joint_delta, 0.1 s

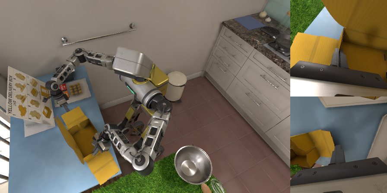R joints 88 60 -95 90 105 -74 27, 472 -275 63, 0 32 -95, 1 -95 -32, 0. L joints 88 35 -109 124 34 -79 102, 460 104 51, 67 1 -74, 2 -100 0, 3. Torso joints 350. Base. Camera 438 531 1057, -38 -46 -80, -80 61 3

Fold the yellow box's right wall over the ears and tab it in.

R480512514481638547426500 L501496502497505498499497 T498 B500500500
